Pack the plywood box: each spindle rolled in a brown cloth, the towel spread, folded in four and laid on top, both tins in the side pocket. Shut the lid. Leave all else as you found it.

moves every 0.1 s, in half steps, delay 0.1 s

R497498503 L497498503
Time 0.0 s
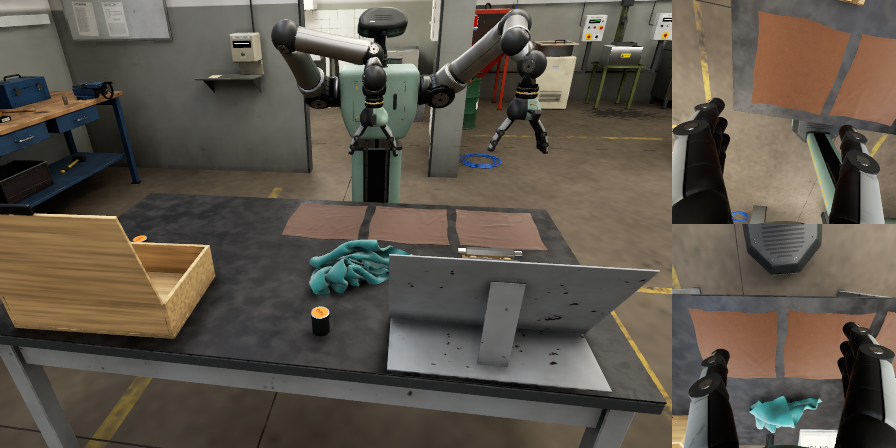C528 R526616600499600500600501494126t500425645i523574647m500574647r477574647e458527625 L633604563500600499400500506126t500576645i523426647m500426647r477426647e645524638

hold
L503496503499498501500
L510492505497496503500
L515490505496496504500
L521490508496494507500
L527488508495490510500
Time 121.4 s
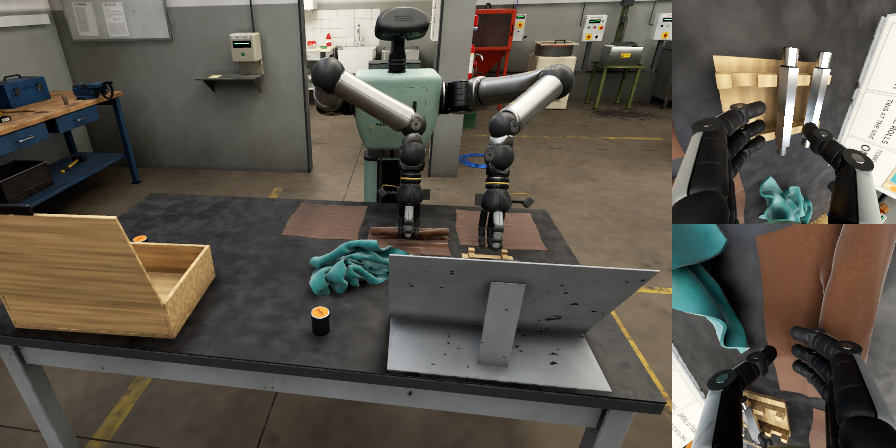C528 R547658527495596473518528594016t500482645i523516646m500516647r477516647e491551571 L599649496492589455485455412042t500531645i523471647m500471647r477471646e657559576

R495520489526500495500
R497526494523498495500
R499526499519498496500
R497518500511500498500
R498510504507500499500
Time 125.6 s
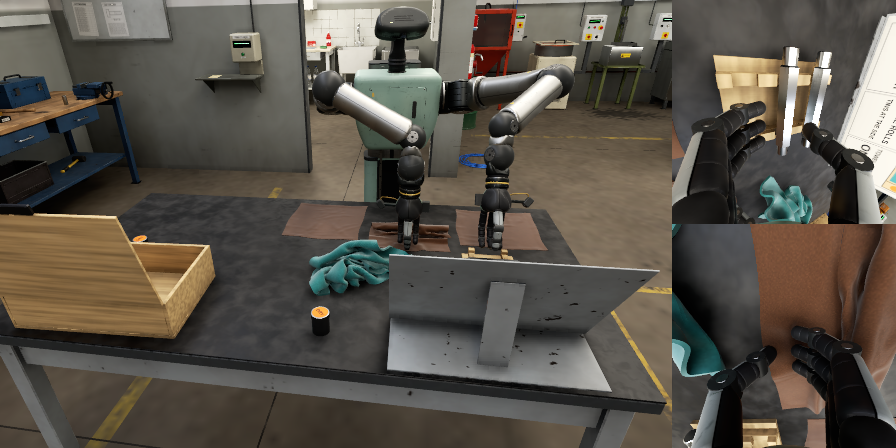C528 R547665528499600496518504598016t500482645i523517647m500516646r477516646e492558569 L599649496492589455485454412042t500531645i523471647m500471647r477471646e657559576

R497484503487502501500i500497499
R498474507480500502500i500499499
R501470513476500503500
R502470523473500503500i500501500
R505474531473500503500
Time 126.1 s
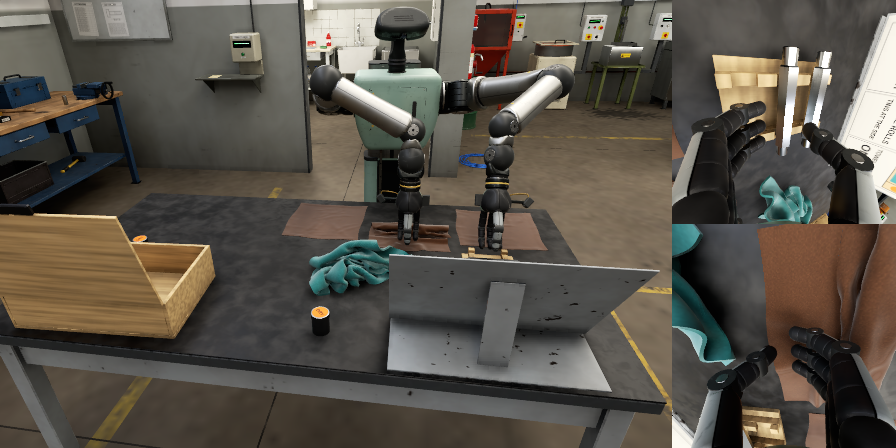C528 R547659529497598480518520596016t500482645i523515646m500516646r477516646e490552571 L599649496492589455485455412042t500531645i523471647m500471647r477471646e657559576

R505478534473500506500
R506480536473500506500
R506478536472500505500
R504480537472502505500
R503486538473502506500e553482513
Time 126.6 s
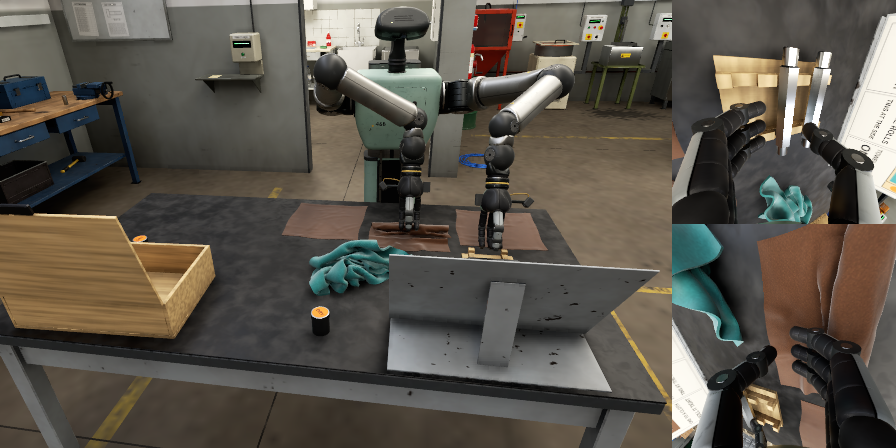C528 R549653537492589455517545588016t500482645i523515646m500516646r477516646e496546574 L600649496492589455485455412042t500531645i523471647m500471647r477471646e657559576

R504496540474500505500e562490513
R504500537476500503500
R503504533479500504500
R502504526484500504500e555502512
R501504518491500503500e543496514
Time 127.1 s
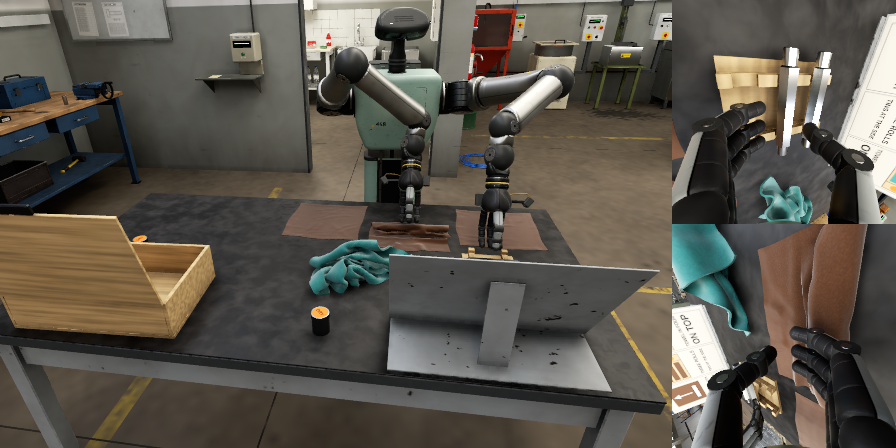C528 R550652546489577437514564575016t500482645i523515646m500516646r477516646e512544577 L600649496492589455485455412042t500531645i523471647m500471647r477471646e657559576

R500500508496500501500e524496511
hold
hold
hold
R498504504
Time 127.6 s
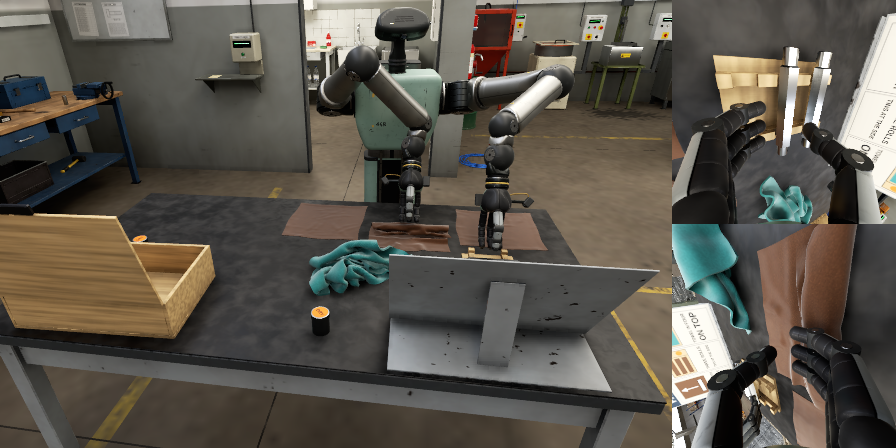C528 R551653547488575435514567573016t500482645i523515646m500516646r477516646e515543579 L599649496492589455485455412042t500531645i523471647m500471647r477471646e657559576

R498510507
R498512507
R500510506500502500500
R498506504
hold
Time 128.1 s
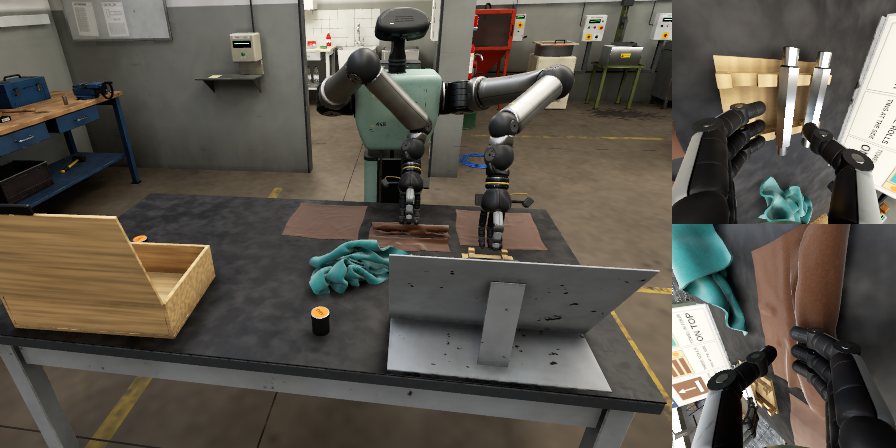C528 R551655548488575435514566573016t500482645i523515646m500516646r477516646e517545578 L599649496492589455485455412042t500531645i523471647m500471647r477471646e657559576

hold
hold
R500500503
R500504503
R497504503
R497504503
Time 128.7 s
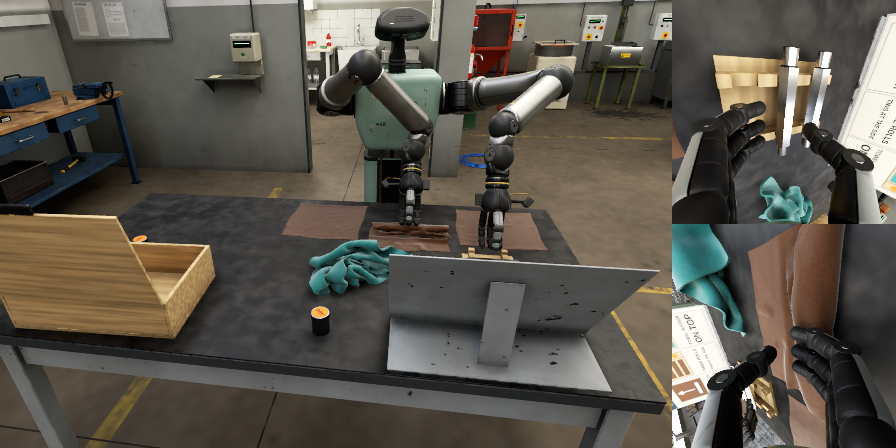C528 R551656548488575435514566573016t500482645i523515646m500516646r477516646e518546578 L600649496492589455485455412042t500531645i523471647m500471647r477471646e657559576

R497504503
R499506501
R499504501
Ri500503501m500502501
Rr500502501
R497504503m500503501r500503501
